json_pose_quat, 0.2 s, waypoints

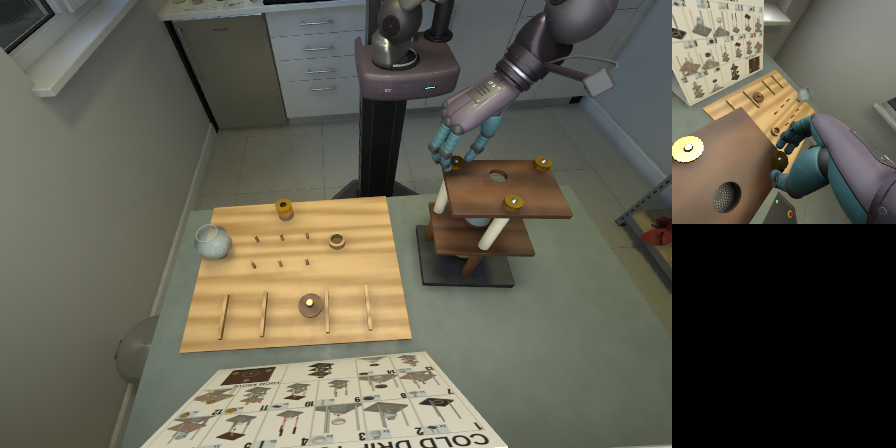R 566 24 283, 0 1 -100, 21 -98 -1, 30, tips 14 24 124, 23 69 125, 6 69 126, -10 41 58, -22 41 52. Base. Camera 957 -191 662, -58 -2 -82, 5 100 -5
{"arm": {"position": [0.566, 0.024, 0.283], "rotation": [0.004, -0.994, -0.108, 0.000], "gripper": 0.030, "thumb": [0.014, 0.024, 0.124], "index": [0.023, 0.069, 0.125], "middle": [0.006, 0.069, 0.126], "ring": [-0.010, 0.041, 0.058], "little": [-0.022, 0.041, 0.052]}, "base": [0.000, 0.000, 0.000]}

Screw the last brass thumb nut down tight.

{"arm": {"position": [0.565, 0.025, 0.283], "rotation": [0.000, -0.914, -0.406, 0.000], "gripper": 0.032, "thumb": [0.015, 0.023, 0.124], "index": [0.023, 0.069, 0.126], "middle": [0.006, 0.070, 0.126], "ring": [-0.010, 0.041, 0.063], "little": [-0.022, 0.040, 0.056]}}
